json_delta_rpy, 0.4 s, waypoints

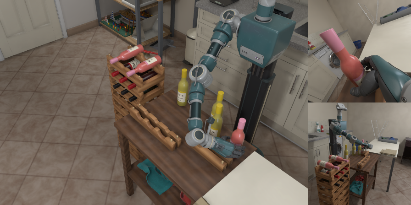R 395 206 89, -87 0 -50, -1 100 1, 73, tips 15 3 125, 21 91 126, 4 91 125, -13 92 122, -28 93 108. Base. Camera 1253 636 1146, -48 -57 -67, -76 65 -1

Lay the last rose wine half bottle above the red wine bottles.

{"arm": {"position": {"x": -0.2, "y": 0.4, "z": 0.0}, "grip": 0.41, "thumb": {"thumb_x": 2.2, "thumb_y": 28.5, "thumb_z": 1.1}, "index": {"index_x": 3.0, "index_y": -10.2, "index_z": 2.0}, "middle": {"middle_x": -1.0, "middle_y": -10.4, "middle_z": 3.0}, "ring": {"ring_x": -3.0, "ring_y": -13.4, "ring_z": 2.0}, "little": {"little_x": 0.1, "little_y": 0.2, "little_z": 0.0}}}
